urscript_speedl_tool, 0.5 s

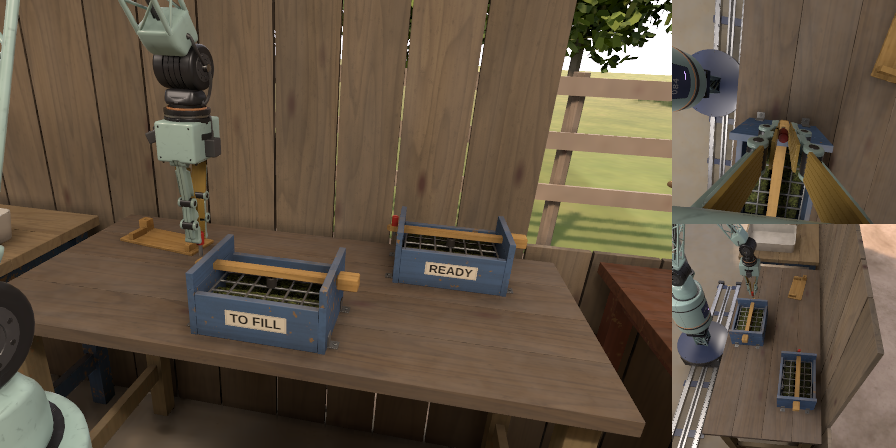R -289 388 915, 0 100 0, 19 0 98, 16. Base. Camera 580, 2 37 93, 100 -4 0

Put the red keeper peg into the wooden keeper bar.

speedl(in_tool([-0.015, 0.003, 0.014, 0.00, 0.00, -0.02]), a=5)
rq_move(239)
set_base([0.000, 0.000, 0.000])
